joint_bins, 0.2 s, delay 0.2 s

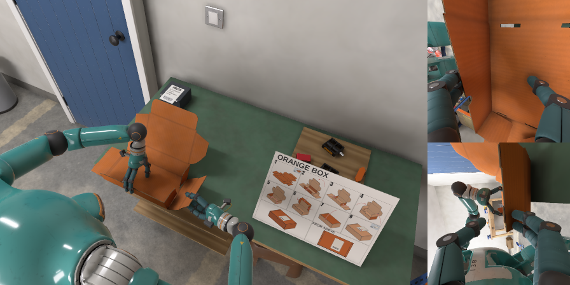R joints 11 61 -15 99 -39 58 -94, 390 -224 125, 20 96 -20, -4 -19 -98, 45, tips 0 -31 145, 12 30 147, -12 32 147. L joints 68 26 -54 80 -100 100 60, 405 34 41, -38 -8 -92, 93 -3 -37, 100, tips 0 59 145, 12 -58 147, -12 -58 146. Torso joints 467. Base. Camera -62 -530 1161, 56 27 -79, 44 -90 1

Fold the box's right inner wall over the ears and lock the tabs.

133 111 125 122 132 130 121 87 128 128 128 128 128 128 128 127 128 128 128 128 128 128 128 128 218 128 128 128 128 128 128 128 128 128 128 128 128 128
